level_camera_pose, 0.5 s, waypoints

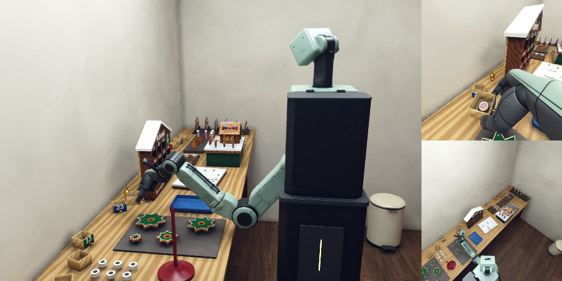R -323 647 1440, -57 81 -10, -18 0 98, 33, tips 20 20 148, 19 92 150, 8 54 76, -13 51 67. Base. Camera 1611, -1 28 96, 100 2 0
R419662610443581490482500598033t500500500i500500500m500500500r500500500 B500500500

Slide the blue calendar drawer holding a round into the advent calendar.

R450642642442582498497500600018t502519497i503481497
